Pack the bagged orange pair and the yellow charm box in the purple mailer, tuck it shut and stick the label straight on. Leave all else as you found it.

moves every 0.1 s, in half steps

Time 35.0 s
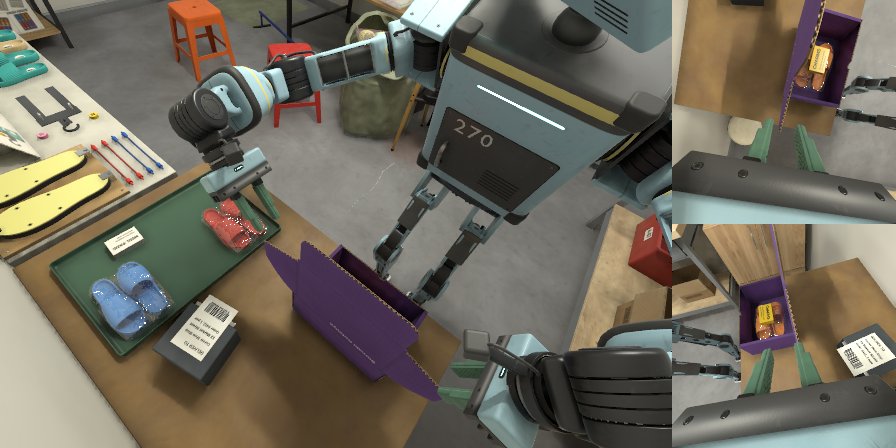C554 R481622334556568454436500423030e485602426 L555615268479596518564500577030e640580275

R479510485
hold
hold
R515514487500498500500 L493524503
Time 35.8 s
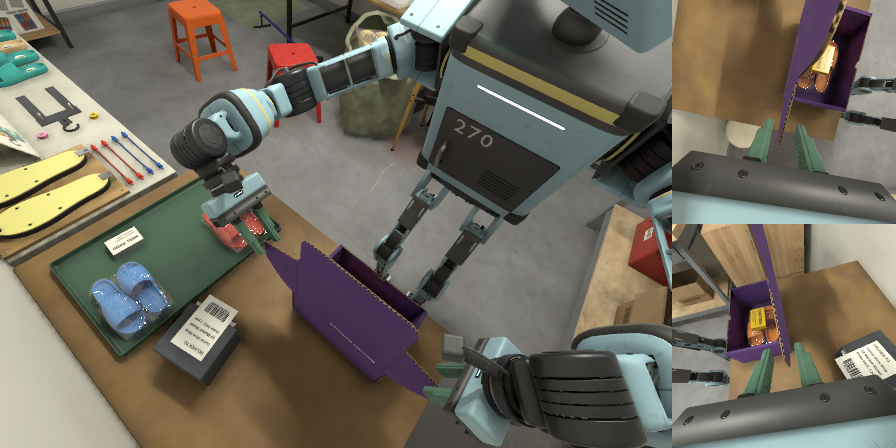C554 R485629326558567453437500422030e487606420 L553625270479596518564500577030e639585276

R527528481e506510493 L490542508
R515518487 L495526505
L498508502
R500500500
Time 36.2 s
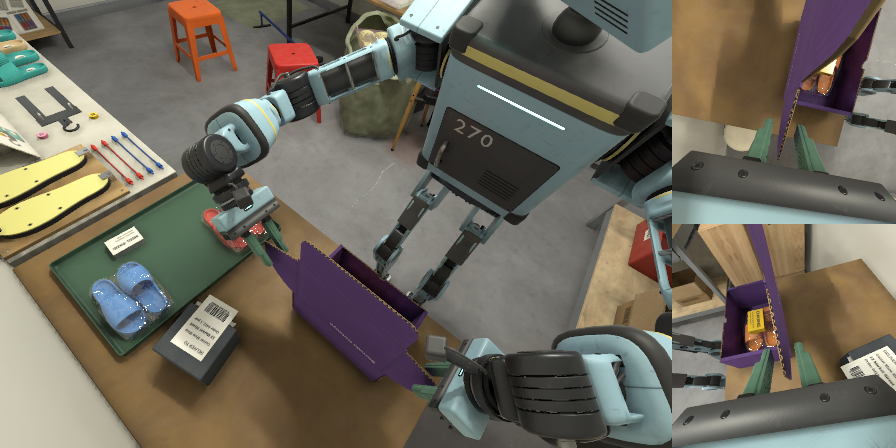C554 R489633323558567453437500423030e488607419 L551631271479596518564500577030e638587277

R500500502500500500470 L500500500500498500470
hold
R500500500
hold
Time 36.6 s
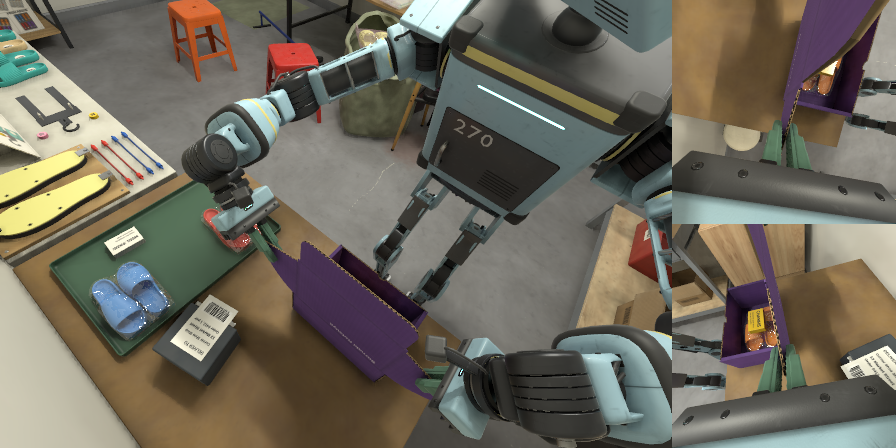C554 R489633324558567453437500423003e488607419 L551631271478596518563500577003e638587277

hold
hold
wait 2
R503500503500510500500 L503500505500488500500
R508500508500524502500 L506500510500476500500
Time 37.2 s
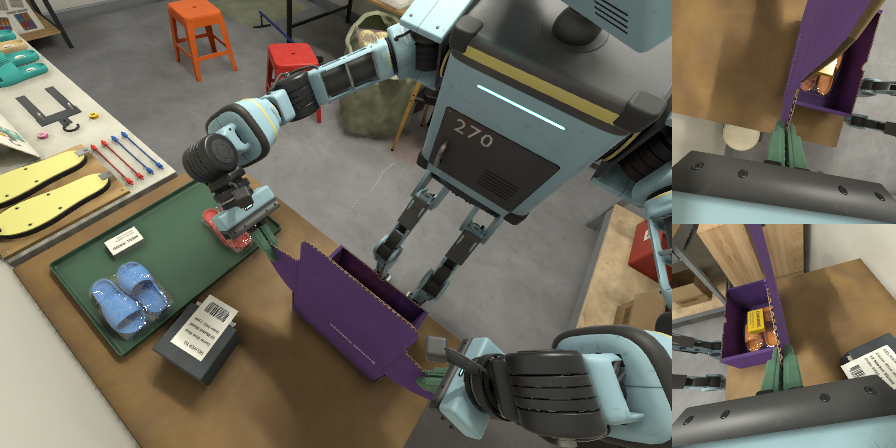C554 R489633324556567451435500424002e488608421 L552631271478596517561500579002e639588276

R513500513500538502500 L509500514500464500500
R517500514500546500500 L508500518500454500500e526498494
R522500513500550500500 L507500522500448500500
R524500512500554500500 L507500524500444500500
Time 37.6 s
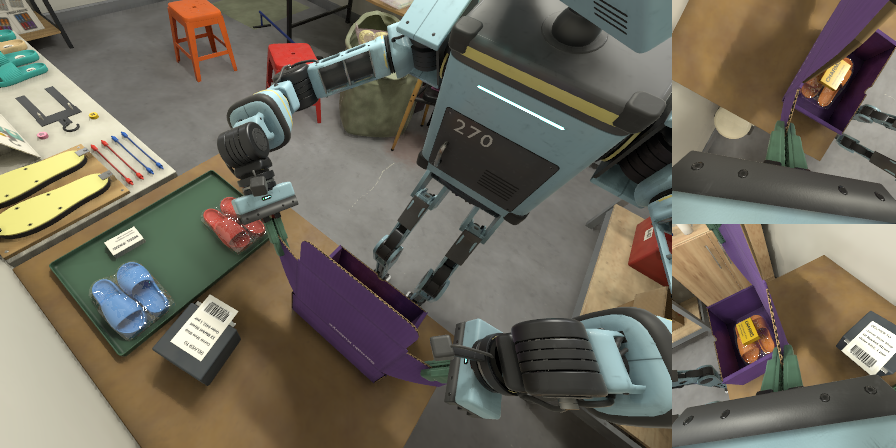C554 R492633327537567436413500450002e487611436 L554631275473596509533500594002e645588275

R528500512496554501500 L506502526498444502500
R532502513493552505500 L506504530495444505500
R535502510493552505500 L505504532494444507500
R536504506491552502500 L503504531496444507500
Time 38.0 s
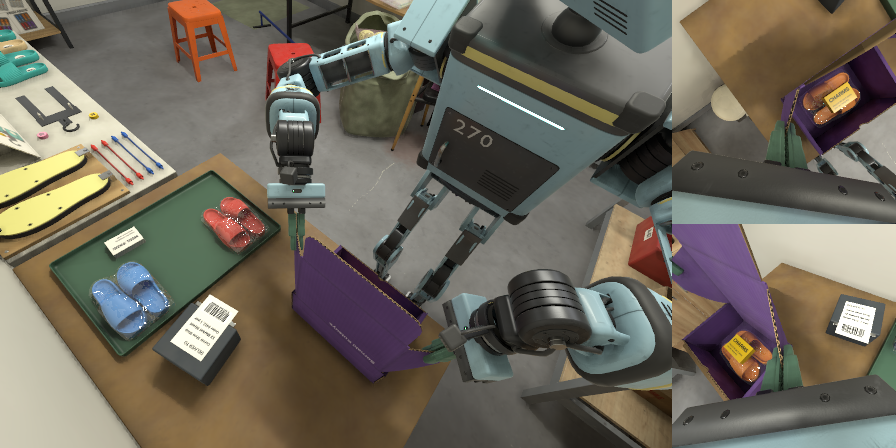C554 R498633329505565424401496490002e489613447 L555631281469595494491504599002e648590275

R536506502491552502500 L499506531496446507500
R535506500489552502500 L495508530496446509500
R533506497485552505500 L495510532495446513500e478512507
R534508495482550506500 L494512534492448517500
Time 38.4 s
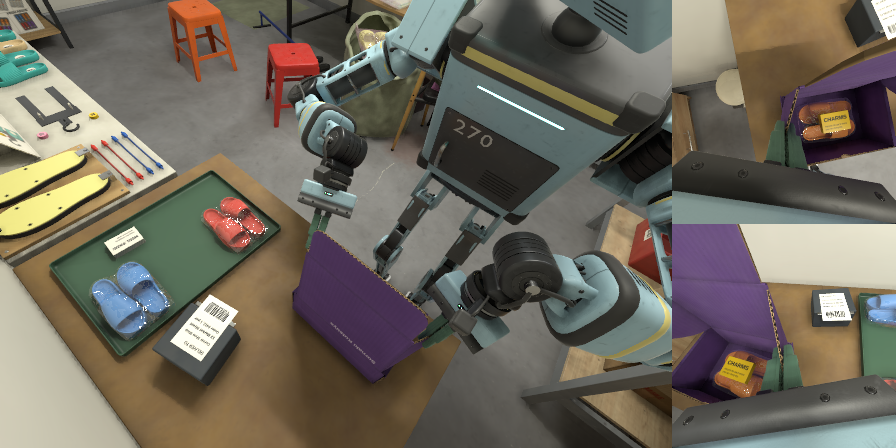C554 R504635330471558424405495532002e498627443 L555632288468592477450504587002e645592276

R534508495481548504500 L495512532492450517500
R530510496481542502500e567562458 L493514529495456515500
R528512496481536504500e560550470 L494516525492462517500
R525514499478528507500 L498520526490470518500
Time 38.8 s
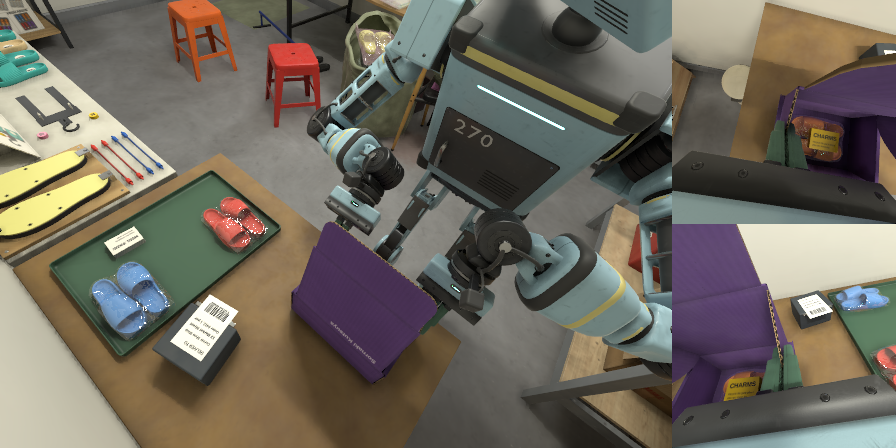C554 R510637330444546431422500563002e512641434 L554634293467586461423500564002e640597278

R523518505475518511500 L504524526483480521500
R521522509474510515500 L509528523479490520500
R520526511474502517500 L510530521475496519500
R518526510475498519500e516508540 L511532517473498519500e504528509
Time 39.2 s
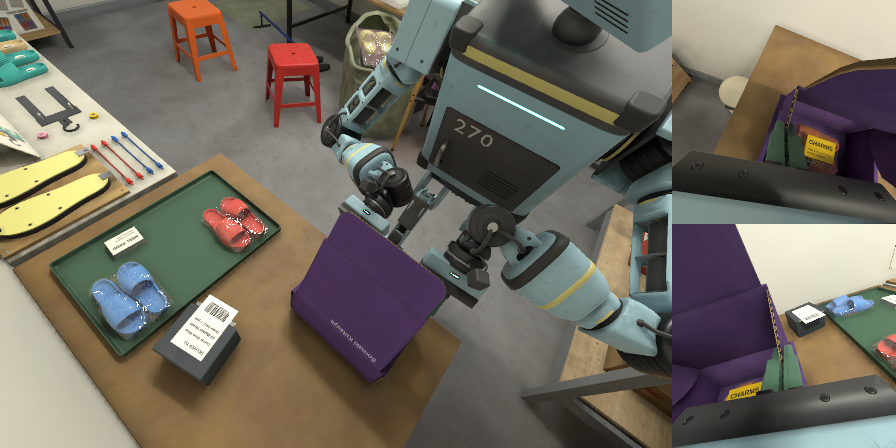C554 R513641332432526431430505571002e522647440 L556639298458573446417494556002e640604281

R516528510475496519500 L511534517473500519500e504526509
R515528507477496519500 L509534514474502517500
R513526505482494516500 L508530512477502513500
R514520503485494513500 L504524509481500510526
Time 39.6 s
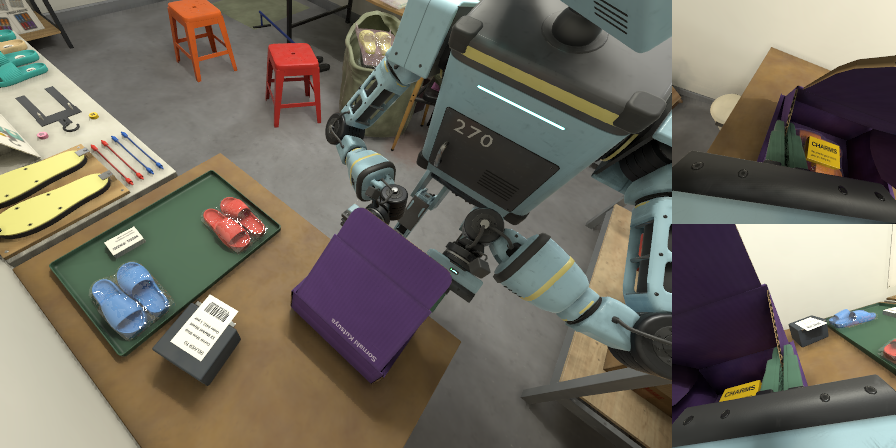C554 R515647335430503429429506570002e525648446 L558645301449556435418492557002e642610283

R510512500 L501516504488500506500
hold
hold
hold
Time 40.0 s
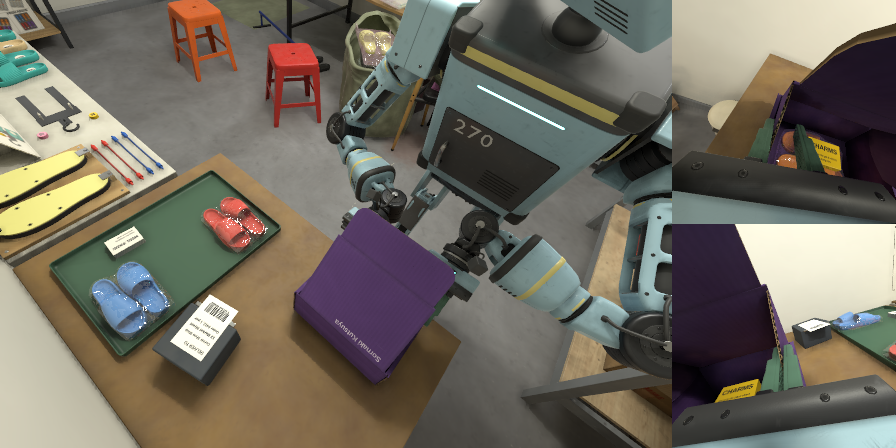C554 R516648335431499428428507569002e525648447 L559647301448551432418492557028e642612284

hold
hold
L514484520
L528470541498502498497
L523464554498508489500e472494504
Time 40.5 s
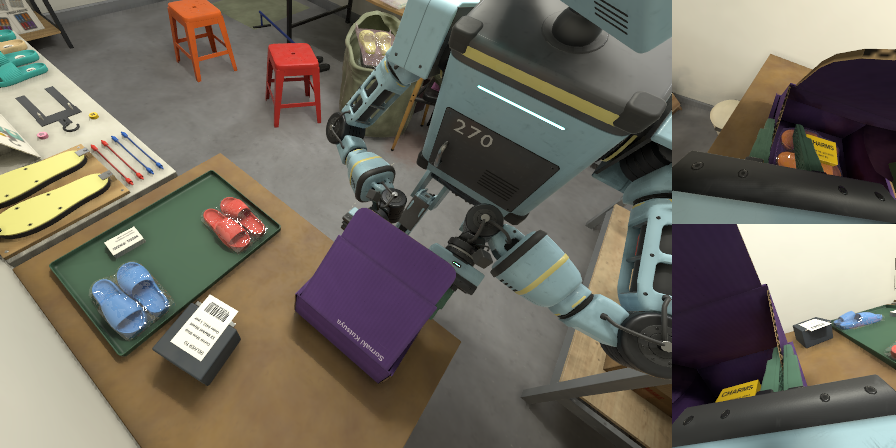C554 R516648335432499427427507568002e525648447 L562643305448552432419493558025e641612284

L505466559499514477496e452484506
R498502500500502502500 L478470563497526460500e426472510
L457472564494536445495e408460516
L453470565493542439500e403442519
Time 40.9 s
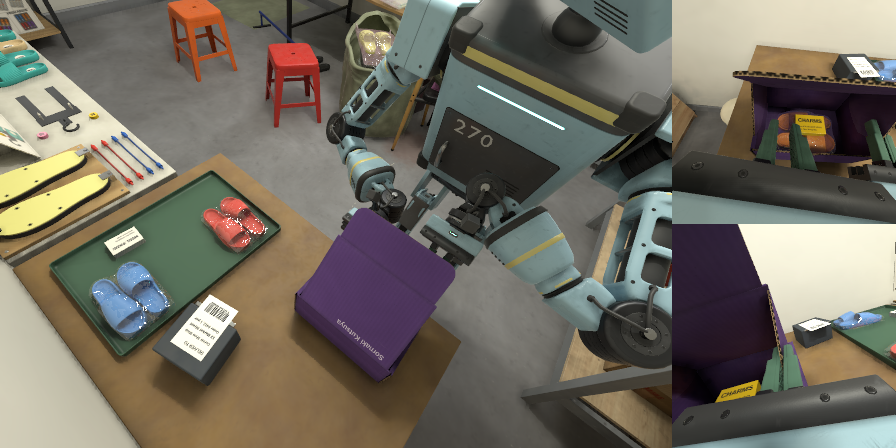C554 R516648335431499427427507568002e525648447 L558637319451564440432516572016e626607287

L459466563493546439494e404402515
L478454554493548441500e421360507
L496444544490552444497e443336508
L512434538489554448500e468326513
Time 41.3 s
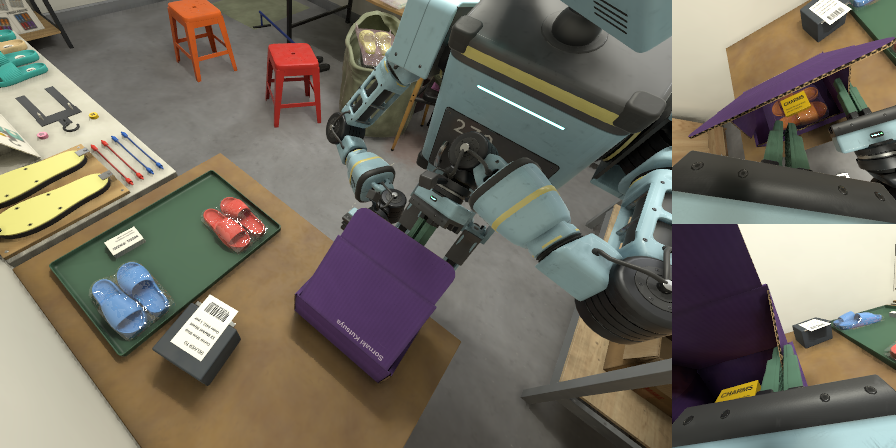C554 R516648335431499427427507568002e525648447 L553627331462578450475543587005e609579289

L519432533491554449495e487348520
L513432525492554453500e502392517
L499438514493554457500
L471446491497552467500
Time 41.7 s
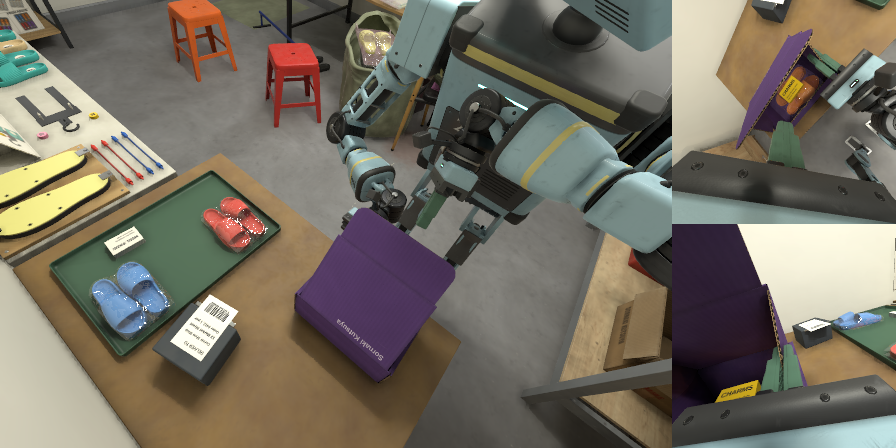C554 R516648335431499427427507568002e525648447 L555613336472586458527549583000e608555293

L445460469501550476500
L435484459504538484500
L440510458502526490500
L454532469501514496500
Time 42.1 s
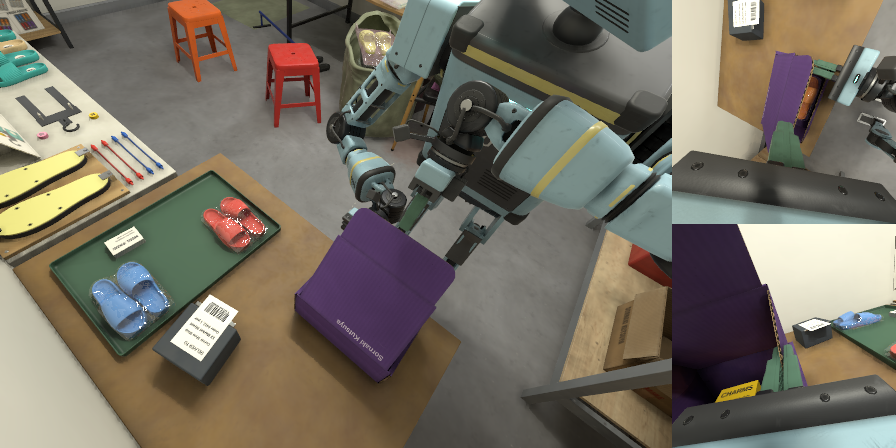C554 R516648335431499427427507568002e525648447 L543609329473591467556542571000e611555291

L471544481
L495544503
L516538522
L521540525
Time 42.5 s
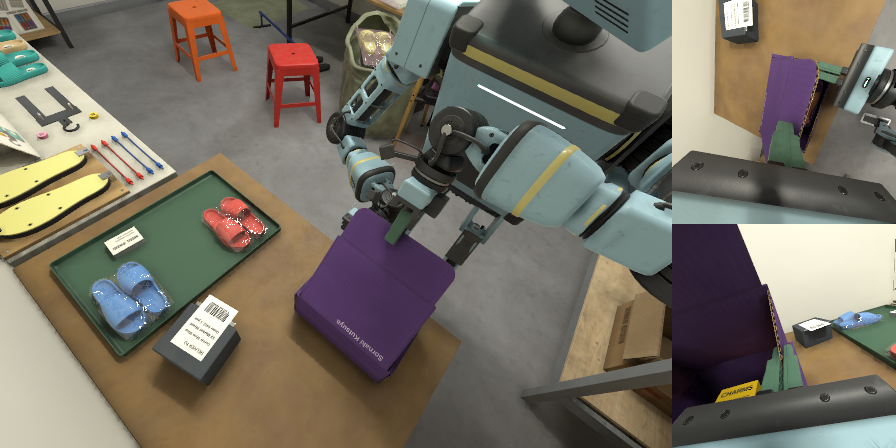C554 R516648335431499427427507568002e525648447 L541618329473591468557542570000e609560291

L516546520e491516502
L510554510
L502558502
L494556492
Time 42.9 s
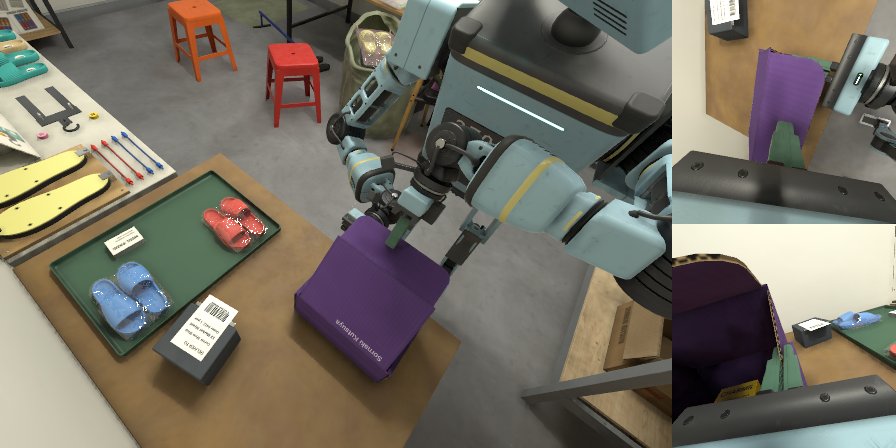C554 R516649335431499428428507569002e525649447 L543628332473591467557542570000e607565291

L487554483
L481546473
L478530468500500500500
L492478472503500497500
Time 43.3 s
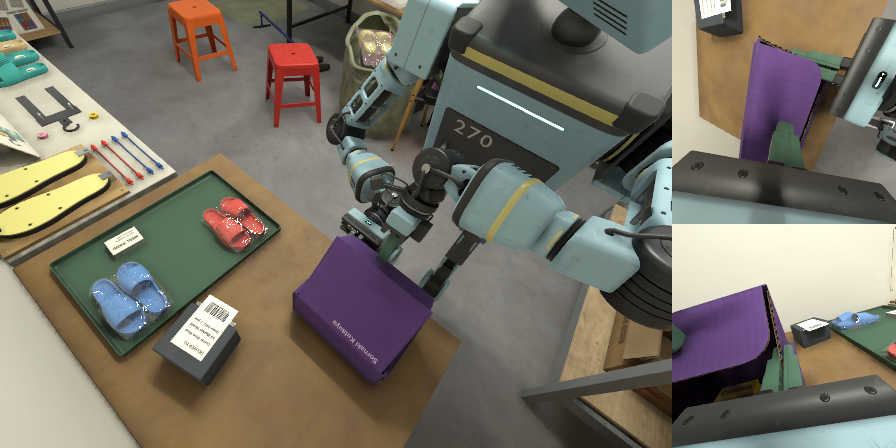C554 R515649335430500428429506570002e525649446 L540637327473591468558542570000e607570291

L509424479507500495500e525454487
L520394482507498495500
L524392485508498494500
L523394487508500492500
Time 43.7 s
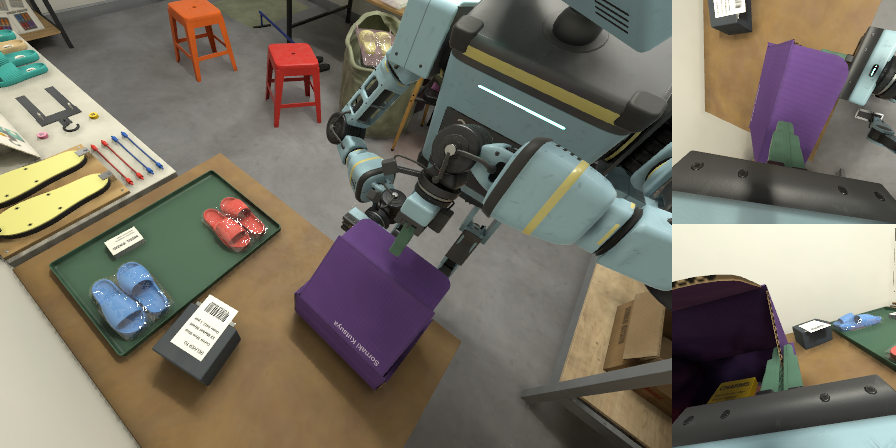C554 R516648335431498427428506569002e525648446 L543617324477593472559536572000e614560288

L522400486508500494500
L514436491505500497500
L505478497502500498500
hold
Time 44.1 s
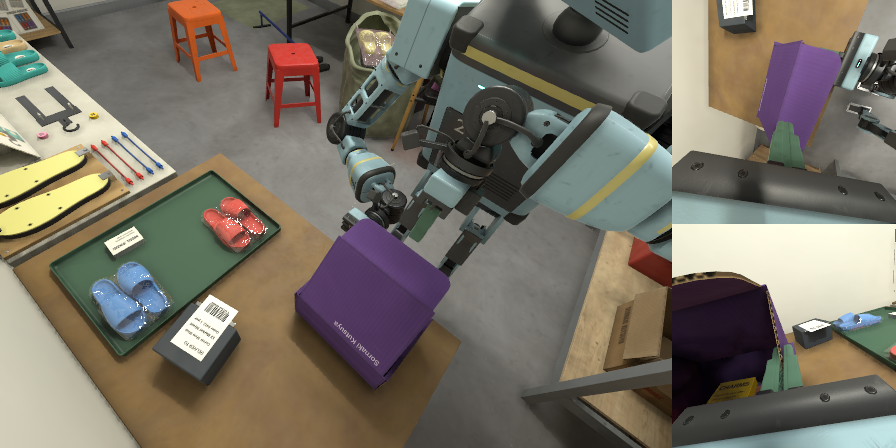C554 R516648335431499427428506569002e525648447 L547603322480595476560531573000e618554286

hold
hold
hold
R500500500498500500526
hold
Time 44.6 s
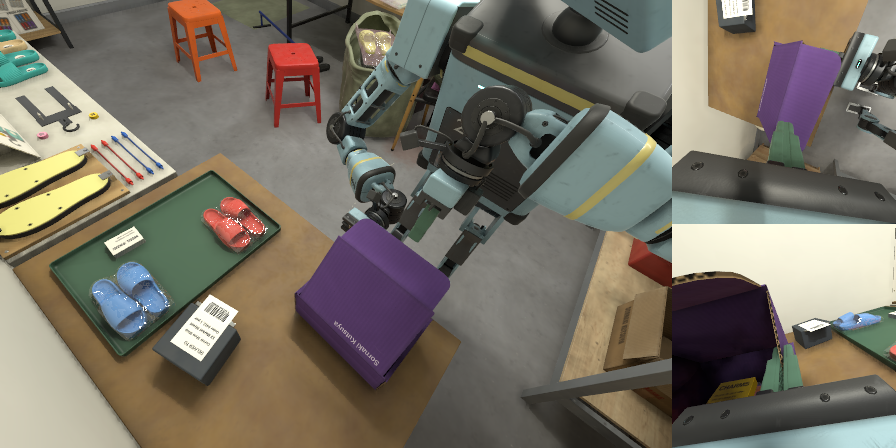C554 R516648335431499428428506569004e525648447 L546604322480595476561531573000e618554287

hold
hold
hold
hold
R511500513 L499502479510502500500
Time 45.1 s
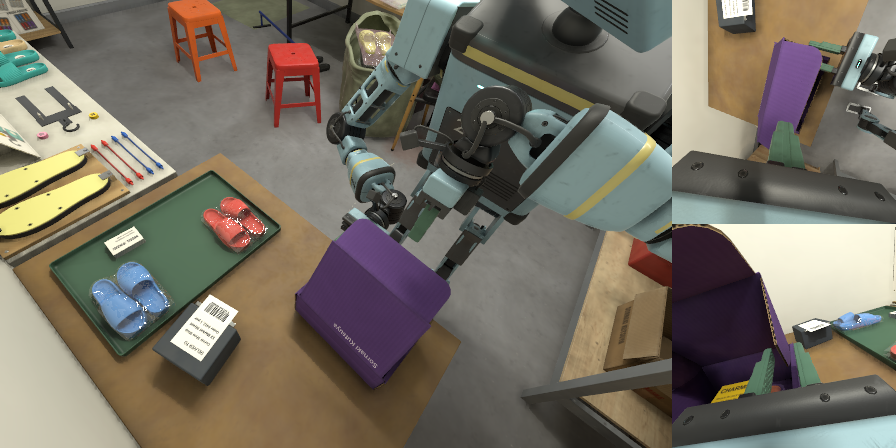C554 R516648335431498428428507569028e525648447 L546604322480595476561531573000e618554287

R531500534 L497508442526504502500e551528466
R545500545 L495514411538504504500
R549500546502498500500 L495514405542504505500
R555502527514488501500e505498524 L492520410539504507500
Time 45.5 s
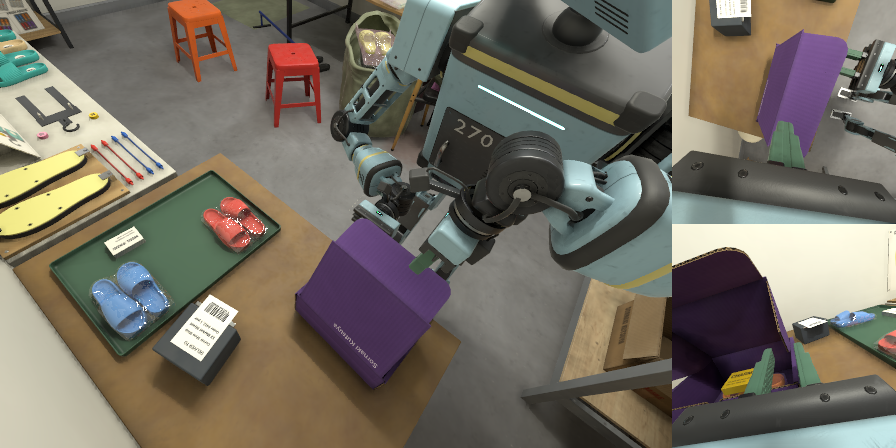C554 R525648343432499427427507568028e529649453 L545606306478598501562513577000e629562279

R568506499532474503500e489494504 L486528417535502510500
R576508474547462502497e480494481 L483542422529500515500
R580510463554456504500e476496460 L479554428525498518500
R584510464556454504500e475496439 L476566433522496519500
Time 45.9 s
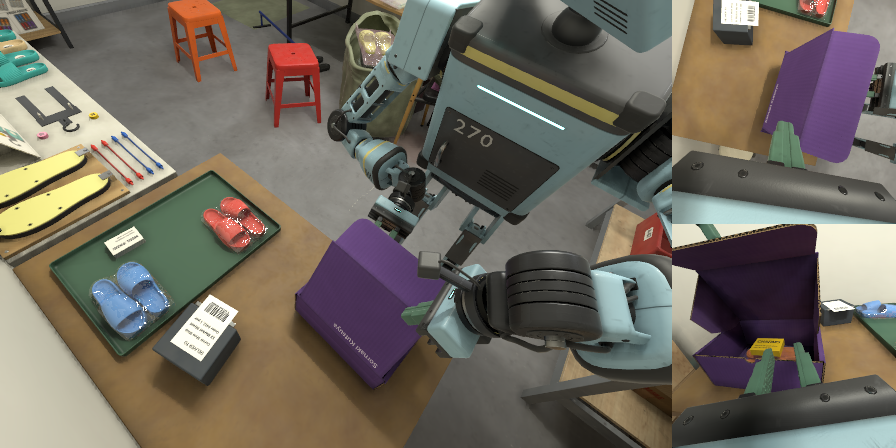C554 R541650339452523416412487546028e525648450 L541614289469592523562501578000e635574276

R586506466556454506500e475494421 L473574439519494523500
R584498472552452514500e478490405 L474578443517494524500
R585486478549450521500e483488394 L475580449515494524500
R584476484547448527500 L474582459514492522500
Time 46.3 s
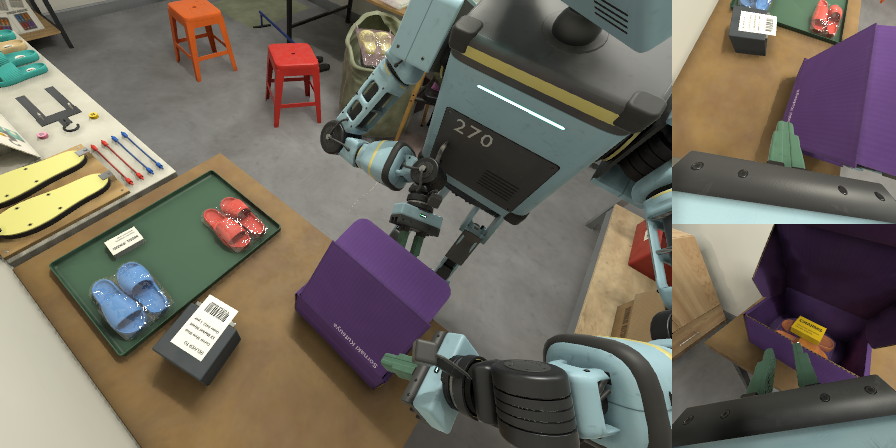C554 R559650333478553418406467504025e521646431 L536631276453581534559500581000e636588277

R583470486545448529500 L478584472512494519500
R568460489541450528500 L482586488511494517500
R545446490537456527500 L483588502509494516500
R517430489534462524503 L486588509509494516500e495556523
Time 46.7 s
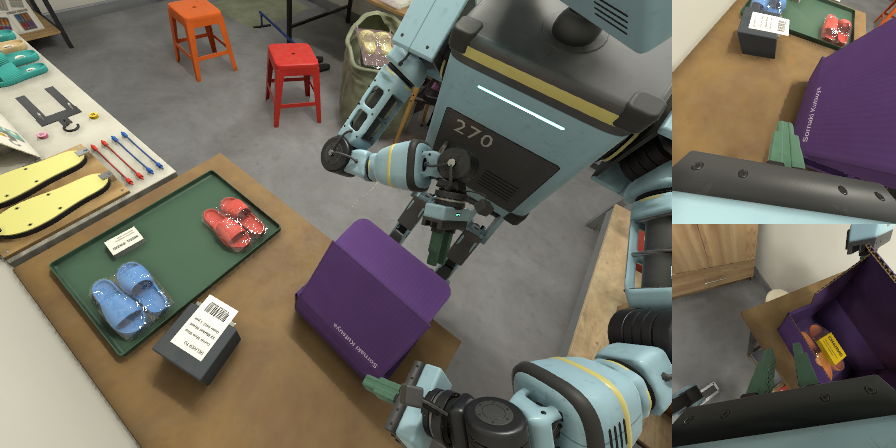C554 R574641331493574433421455458025e522640405 L532650273441571538555500584000e634602282

R490416490532468522500e482418396 L487590511509496514500e490554526
R473406492528472521500e457386400 L490576516506500510500
R467402491528472521500e447364414 L493552523503506505500
R467400491528474521505e450350431 L496522520502508502500
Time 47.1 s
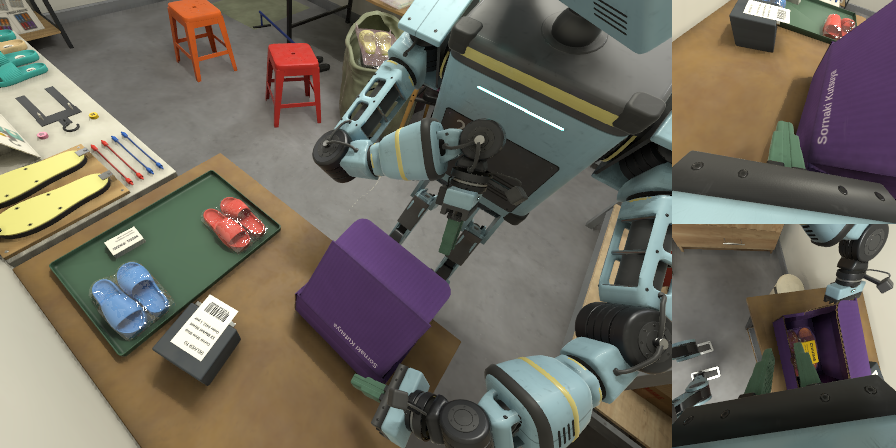C554 R570621329494586449442455432028e515617384 L530665276436565542555500583000e631611287

R467402491526474520500e456348451 L499508512
R462422485520482519505e463366473 L501506504500500500500
R455450471511496517500e469390493
R446482457500510516507e470410506
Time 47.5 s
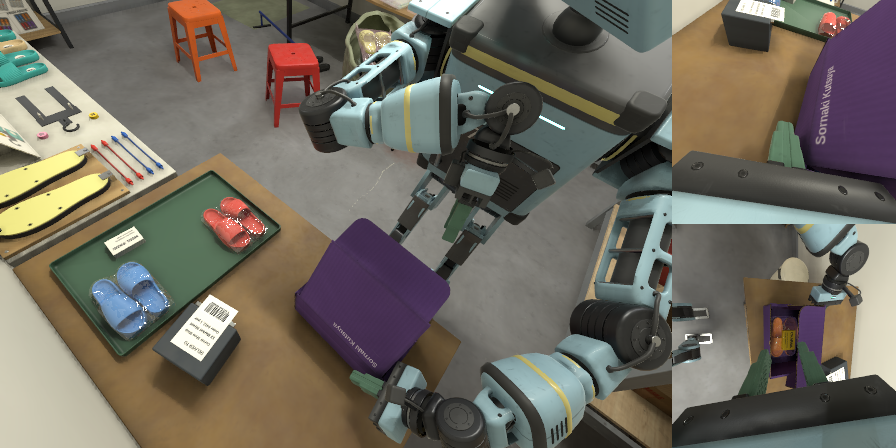C554 R563604325487591461458459419038e507588377 L529666278437564544557500582000e631612288

R438506447490522516500e473422512
R433520442484528517507e480430514
R434524440480528516500e492448508
R449520454485522513500e500476500
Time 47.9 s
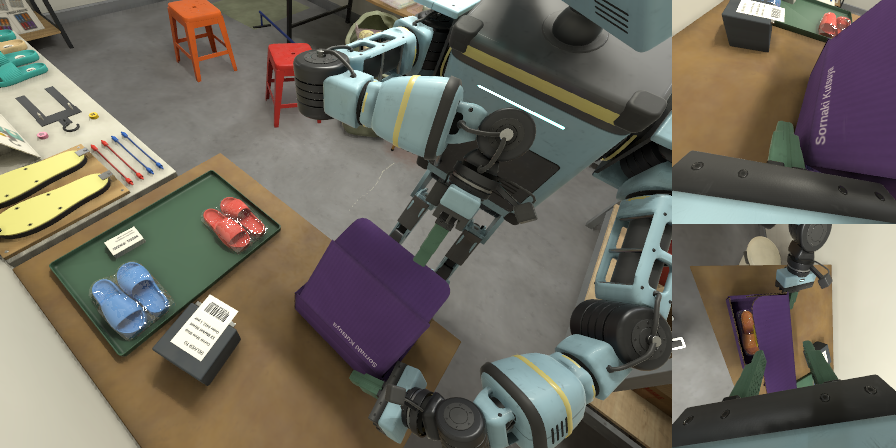C554 R549607313468584457450446432052e503573379 L529666278437564543557500582000e631612288

R476512478492512506500
R495502493
hold
hold
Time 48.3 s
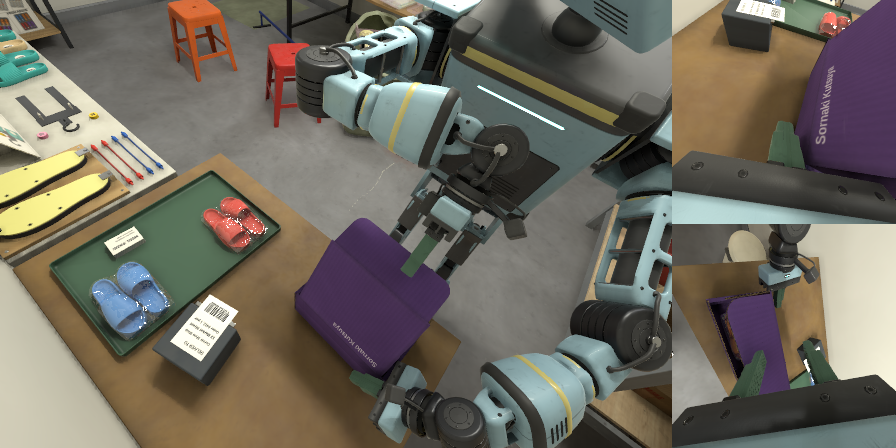C554 R546609310463582456448443437052e503573379 L529666278437564543557500582000e631612287

R504520491500504500500 L503502503500506500500
R506538483500510500500 L507500506500512500500
R509546488500510500500 L509500506500512500500
R509546498 L509498506500512500500
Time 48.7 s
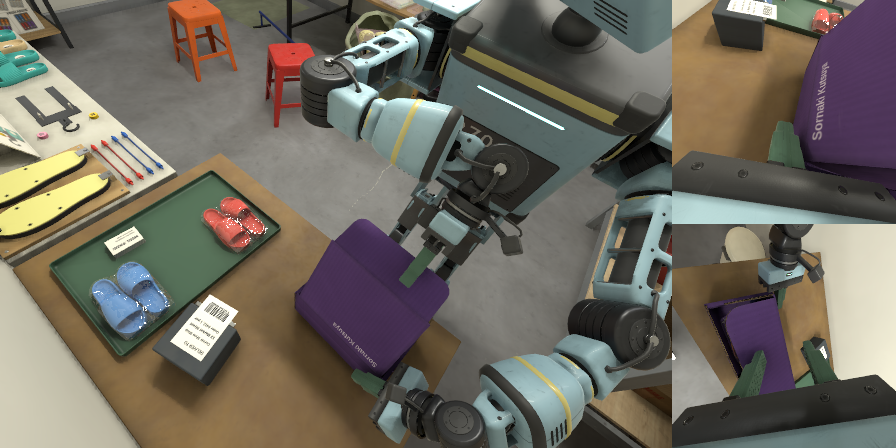C554 R547615308461582458445443439052e506576376 L531667278440564547562500579000e630612288

R505550503 L508500508500514500500
R502552502 L507500506500512500500
R495552495 L505500503500508500500
R490550490
